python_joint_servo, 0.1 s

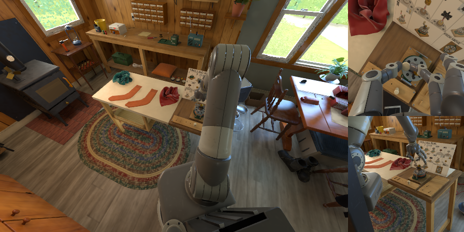R joints 24 37 -2 103 21 23 43, 666 -245 171, 39 -4 -92, -12 -99 -1, 15, tips 0 -21 175, 30 95 176, 0 18 177, -30 95 176. Torso joints 864. Base. Camera 12 137 894, 59 -16 -79, -26 -97 0
arm.servo_j([0.411, 0.654, -0.037, 1.793, 0.369, 0.395, 0.742])
arm.gripper.move(0.015)
arm.move_thumb(0.000, -0.021, 0.175)
arm.move_index(0.030, 0.095, 0.176)
arm.move_middle(0.000, 0.018, 0.177)
arm.move_ring(-0.030, 0.095, 0.176)
torso.move(0.864)
base.move(0.000, 0.000, 0.000)

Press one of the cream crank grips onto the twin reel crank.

arm.servo_j([0.405, 0.665, -0.040, 1.788, 0.367, 0.391, 0.744])
arm.gripper.move(0.000)
arm.move_thumb(0.000, -0.003, 0.168)
arm.move_middle(0.000, -0.009, 0.164)
arm.move_ring(-0.030, 0.094, 0.176)
